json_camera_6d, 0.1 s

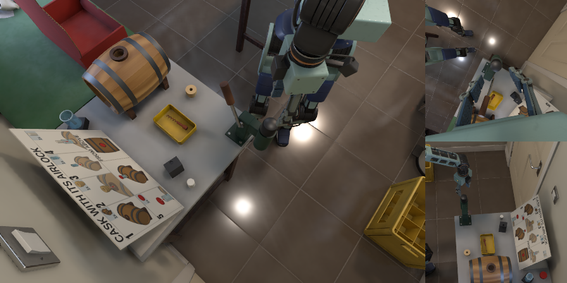R 166 -88 591, 0 37 93, 6 93 -37, 70. Camera 1610, 0 -37 -93
{"arm": {"position": [0.166, -0.088, 0.591], "rotation": [0.998, -0.061, 0.019, 0.064, 0.929, -0.365], "gripper": 0.070}}

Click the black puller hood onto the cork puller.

{"done": true}
